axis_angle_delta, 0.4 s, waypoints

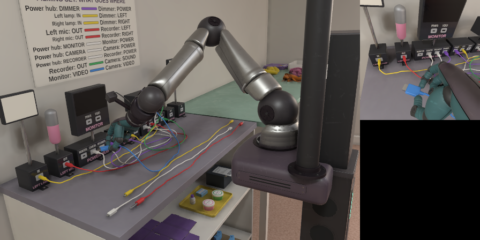R 517 260 143, 28 41 -86, 83 -55 1, 8, tips 18 31 107, 19 62 108, 7 45 63, -10 43 56, -22 42 51. Base. Camera -188 905 519, 53 -80 -30, -84 -54 -5

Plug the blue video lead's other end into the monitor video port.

position: 5.0 -7.4 2.9; rotation: 0.00 -0.01 -1.00 21.3; gripper: 0.0; thumb: 0.0 0.5 -0.3; index: 0.0 -0.7 -0.4; middle: 0.0 0.0 0.1; ring: -0.1 0.1 -0.1; little: 0.1 -0.1 0.1
base: 0.0 0.0 0.0
